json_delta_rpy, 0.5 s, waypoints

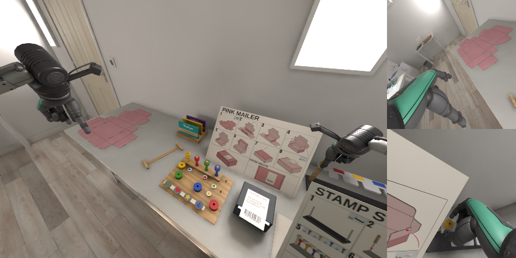R 562 -469 131, 1 1 -100, 70 -71 0, 19, tips 15 23 124, 15 70 125, 6 44 73, -10 40 65, -22 40 58. L 427 452 327, 1 0 -100, -42 -91 -1, 96, tips 15 12 123, 24 -106 124, 6 -107 125, -10 -40 66, -21 -39 59. Base. Head 9 31. Camera 121 14 570, 80 13 -58, 15 -99 -1

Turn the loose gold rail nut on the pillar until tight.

{"right": {"position": {"x": -0.5, "y": 0.4, "z": 0.2}, "rotation": {"roll": -0.4, "pitch": -0.1, "yaw": 44.4}, "thumb": {"thumb_x": 0.1, "thumb_y": -0.2, "thumb_z": 0.2}, "index": {"index_x": -0.1, "index_y": -0.4, "index_z": -0.1}, "middle": {"middle_x": -0.1, "middle_y": 0.3, "middle_z": 0.6}, "ring": {"ring_x": 0.0, "ring_y": 0.1, "ring_z": 0.6}, "little": {"little_x": 0.3, "little_y": -0.1, "little_z": 1.4}}, "left": {"position": {"x": -0.1, "y": 0.3, "z": 0.6}, "thumb": {"thumb_x": 1.8, "thumb_y": -0.3, "thumb_z": -0.4}, "index": {"index_x": 0.1, "index_y": 0.0, "index_z": 0.1}, "middle": {"middle_x": -0.8, "middle_y": 0.4, "middle_z": -0.1}, "ring": {"ring_x": 0.0, "ring_y": -0.1, "ring_z": 0.1}, "little": {"little_x": 0.3, "little_y": 0.0, "little_z": 0.0}}, "base": {"forward": 0.3, "left": -0.2, "turn_left": 0.0}, "head": {"pan": -0.1, "tilt": 0.0}}
